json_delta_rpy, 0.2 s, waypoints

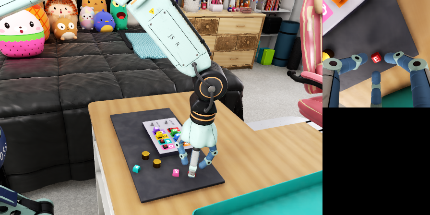R 533 -194 44, -1 0 -100, 46 -89 -1, 36, tips 0 -26 146, 22 13 146, -23 13 147. Base. Camera 240 -656 517, 33 81 -49, 94 -34 7

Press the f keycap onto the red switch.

{"arm": {"position": {"x": 0.0, "y": 0.0, "z": -18.0}, "rotation": {"roll": 0.0, "pitch": 0.0, "yaw": -0.1}, "grip": 0.09, "thumb": {"thumb_x": 0.0, "thumb_y": 9.8, "thumb_z": -0.4}, "index": {"index_x": -9.9, "index_y": -5.5, "index_z": -1.0}, "middle": {"middle_x": 10.6, "middle_y": -6.2, "middle_z": -1.7}}, "base": {"forward": -0.6, "left": 0.2, "turn_left": 0.0}}
